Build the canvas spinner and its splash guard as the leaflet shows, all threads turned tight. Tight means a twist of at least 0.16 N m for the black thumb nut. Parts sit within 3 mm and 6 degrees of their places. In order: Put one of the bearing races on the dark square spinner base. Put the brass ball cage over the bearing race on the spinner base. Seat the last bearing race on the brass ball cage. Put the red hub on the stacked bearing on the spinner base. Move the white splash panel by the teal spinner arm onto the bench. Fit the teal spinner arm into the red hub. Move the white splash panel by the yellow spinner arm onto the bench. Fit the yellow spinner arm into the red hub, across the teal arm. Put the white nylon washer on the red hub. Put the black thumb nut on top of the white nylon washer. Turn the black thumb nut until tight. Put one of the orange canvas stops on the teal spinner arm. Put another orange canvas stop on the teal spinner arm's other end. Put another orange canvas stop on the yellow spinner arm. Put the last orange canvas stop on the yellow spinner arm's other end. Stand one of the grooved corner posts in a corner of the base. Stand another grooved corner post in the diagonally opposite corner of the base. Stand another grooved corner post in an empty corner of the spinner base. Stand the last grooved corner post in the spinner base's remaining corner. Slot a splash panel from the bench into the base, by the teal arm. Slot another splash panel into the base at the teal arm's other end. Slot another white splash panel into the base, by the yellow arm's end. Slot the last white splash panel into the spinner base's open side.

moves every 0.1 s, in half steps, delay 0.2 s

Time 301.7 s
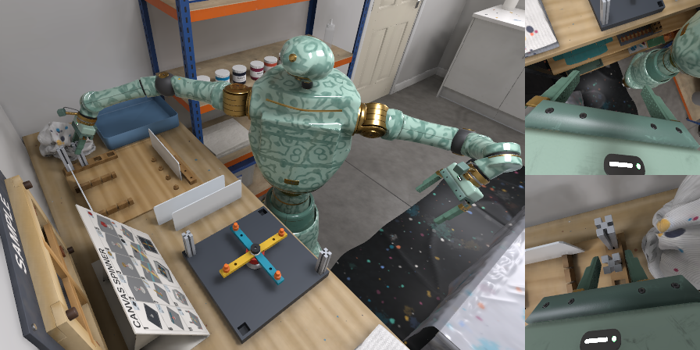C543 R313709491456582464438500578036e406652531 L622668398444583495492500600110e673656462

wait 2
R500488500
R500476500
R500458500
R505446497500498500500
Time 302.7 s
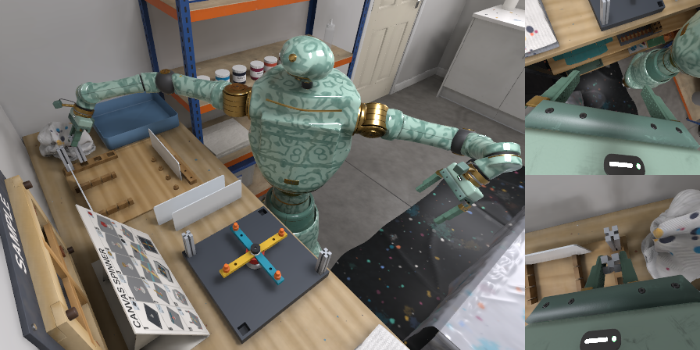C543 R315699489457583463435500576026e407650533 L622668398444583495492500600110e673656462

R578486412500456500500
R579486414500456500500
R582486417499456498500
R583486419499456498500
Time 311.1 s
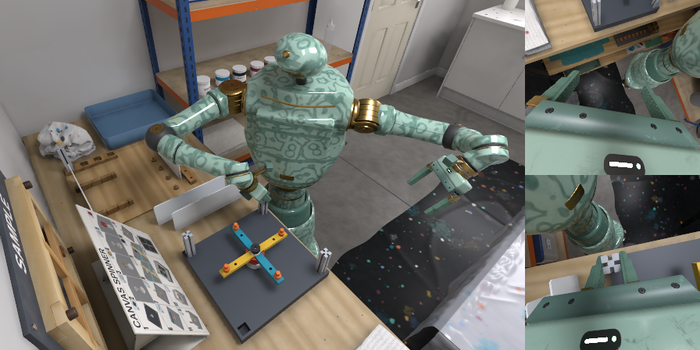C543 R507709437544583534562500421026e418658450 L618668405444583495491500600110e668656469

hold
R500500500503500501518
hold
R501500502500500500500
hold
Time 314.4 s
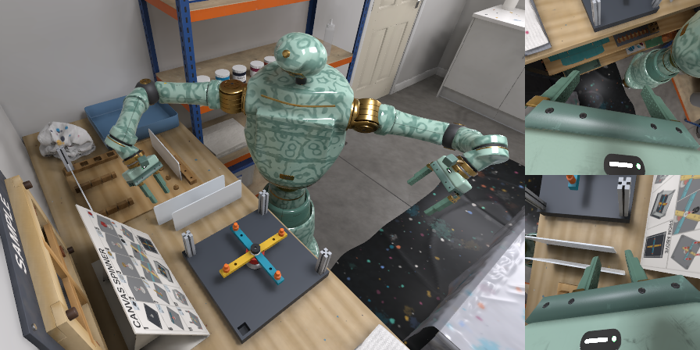C543 R415694419545583467440501420044e395648510 L618668405444583495491500600110e668656469

R402498519501542502500
R401498522500544500500
R403496528500544500500e504502534
R403498532499544503500e504504531
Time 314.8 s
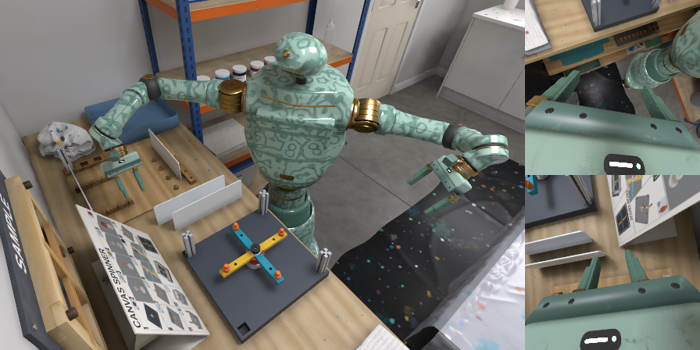C543 R396694421534583455420500440044e395648516 L618668405444583495491500600110e668656469

R406498536499542503500e504504531
R406496540500542500500e505498528
R406498547500544500500e505502528
R406498550501544502500
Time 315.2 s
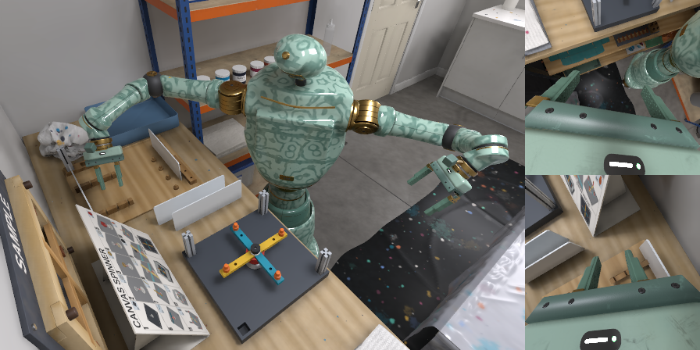C543 R375693428518583447405500468044e396648523 L618668405444583495491500600110e668657469

R408498553501542502500
R409498558500542500500
R409498562498544501500
R410498567499544503500
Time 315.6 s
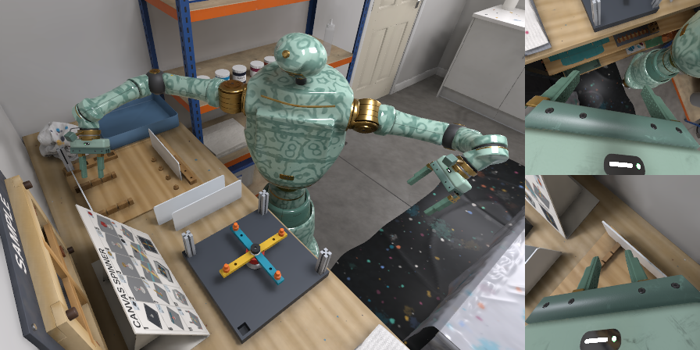C543 R355693439501583444400501500044e398648528 L618668405444583495491500600110e668656469

R411498568501544502500
R412498570501544502500
R413496574501542502500
R412496577501542502500
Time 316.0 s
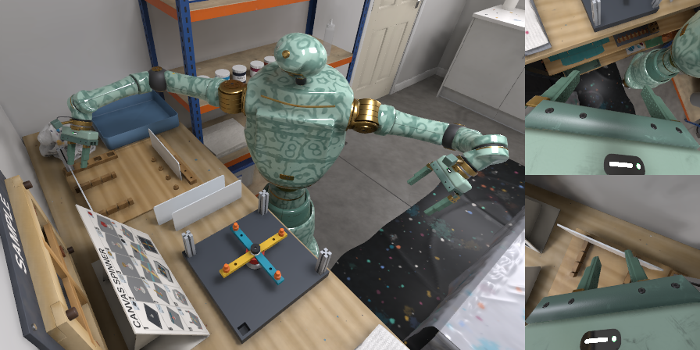C543 R336693453483583446405501532044e399647531 L618668405444583495491500600110e668656469

R414498576500542500500
R419498573498540501500
R432498564501536502500
R444498556501530502500
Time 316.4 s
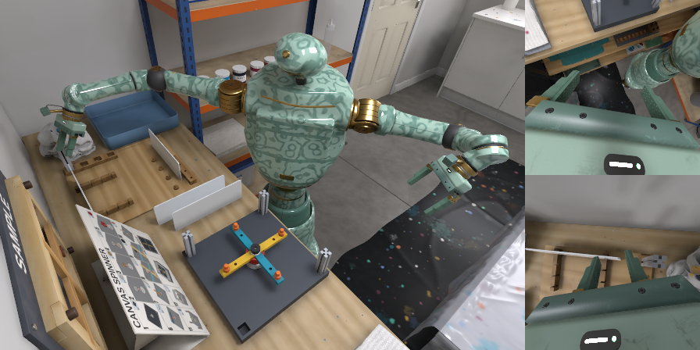C543 R317692469467583455420501559044e398647530 L618668405444583495491500600110e668656469

R458498541501522502500
R469500529501516502500
R483500514
hold
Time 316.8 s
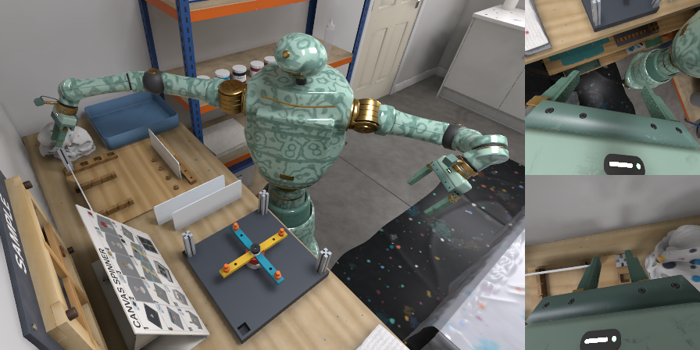C543 R305692482458583463435501576044e397647524 L618668405444583495491500600110e668656469

hold
hold
hold
hold
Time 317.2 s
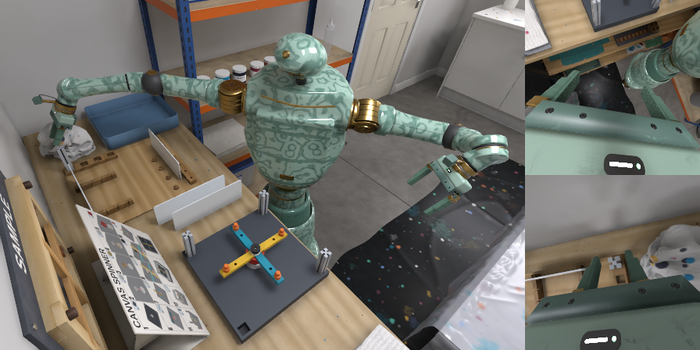C543 R302692484456583465437500578044e396647522 L618668405444583495491500600110e668656469

hold
R502500499
hold
R500500500
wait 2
R500512500500502500500
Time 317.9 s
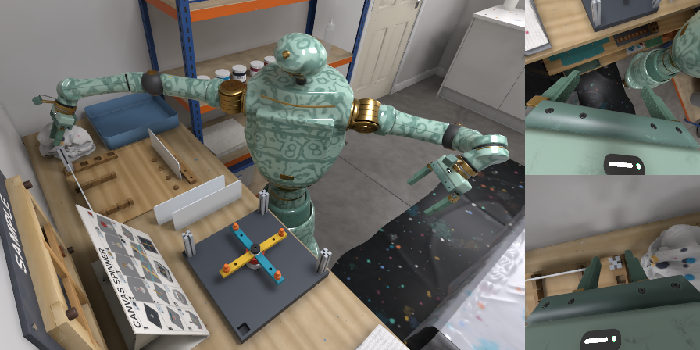C543 R303692483456583465437500578044e396647523 L618668405444583495491500600110e668656469

R500526500
R500538500
R500544500
R501544502
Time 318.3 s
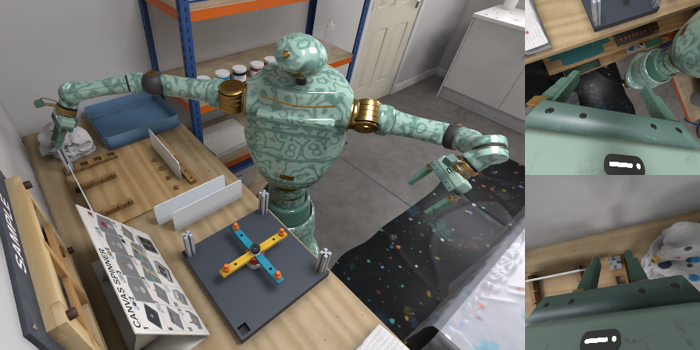C543 R302696483456583465438500579044e396647522 L618668405444583495491500600110e668656469

R501538502
R499528503
R499520503
R500510500
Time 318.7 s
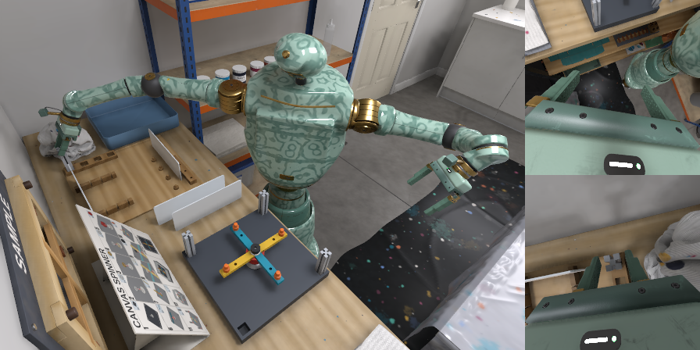C543 R302705483456583465438500579044e396649521 L618668405444583495491500600110e668656469

hold
hold
hold
R500500500500500500474
hold
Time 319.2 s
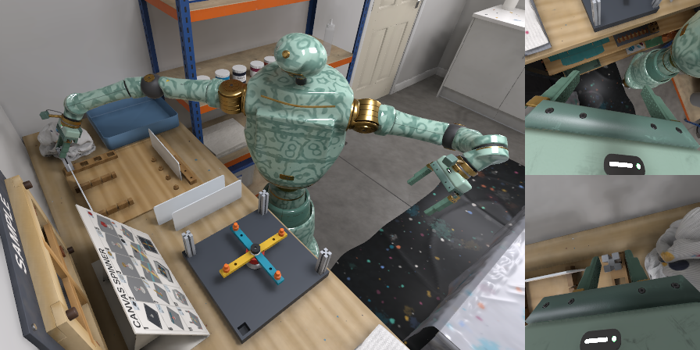C543 R302707483456583465438500579044e396649520 L618668405444583495491500600110e668656469

hold
R501498502
hold
hold
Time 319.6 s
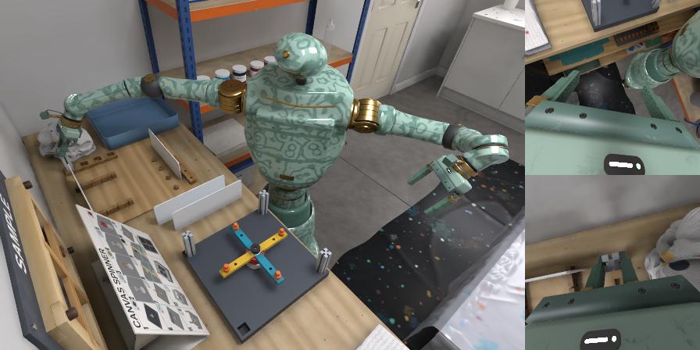C543 R302707483456583465438500579026e396649520 L618668405444583495491500600110e668656469

hold
R500490500
R500480500
R500466500
R500454500
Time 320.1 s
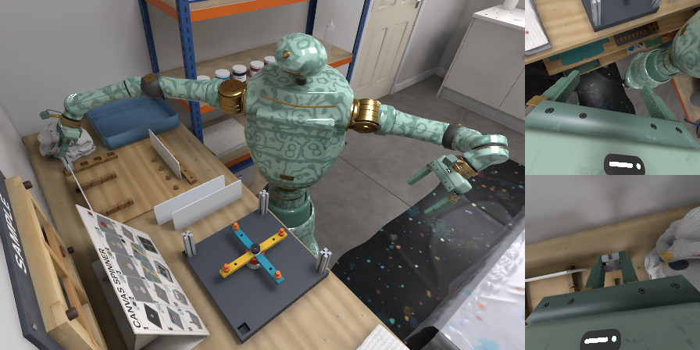C543 R302706483456583465438500579026e396649520 L618668405444583495491500600110e668656469

R501450502
R499454503
R498472501
R500490500
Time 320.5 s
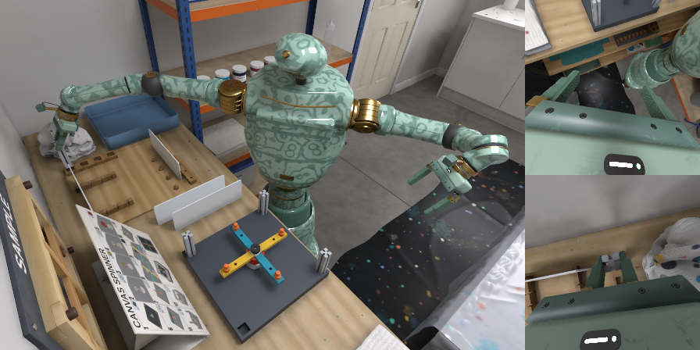C543 R302697483456583466438500579026e396647522 L618668405444583495491500600110e668656469

hold
hold
B500501500
B503507496
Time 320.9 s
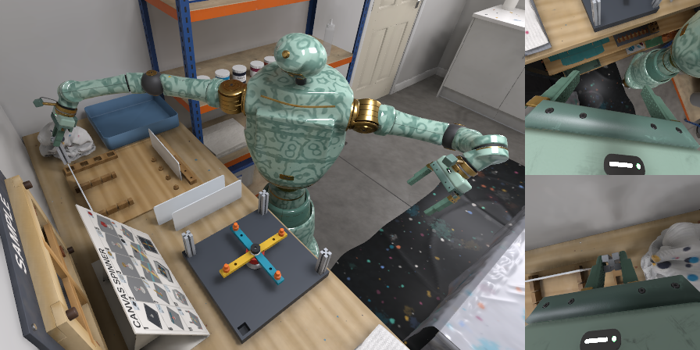C543 R302694483456583465438500579026e396647522 L618668405444583495491500600110e668656469

B508518489
B514530482
B519541476
B522550471
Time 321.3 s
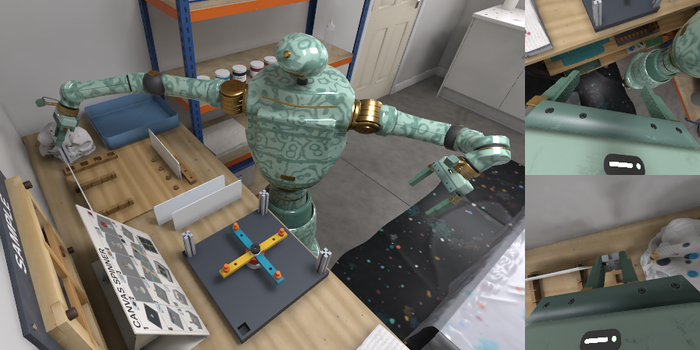C543 R304695485456583466439500579026e399647522 L619667403444583496493500600110e671656465

B525555467
B526556467
B525554468
B522549470
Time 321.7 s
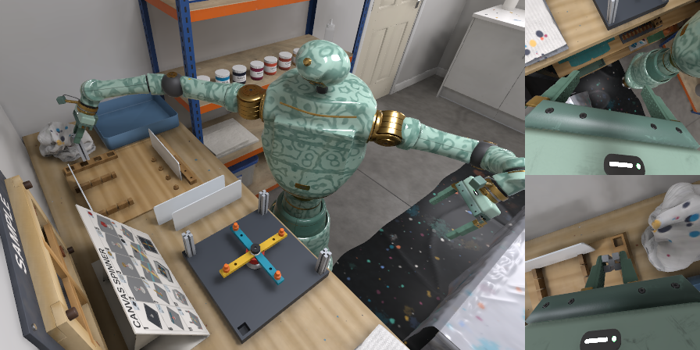C543 R321694491453583470446500584026e419647521 L628668383444583500501500600110e684656441

B519541475
B514531481
B509520489
hold
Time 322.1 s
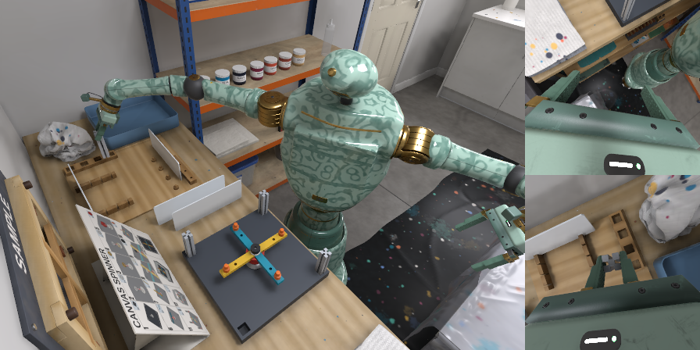C543 R339694496450583474454500589026e438647517 L635668361444582506510500600110e696656415

hold
hold
hold
hold
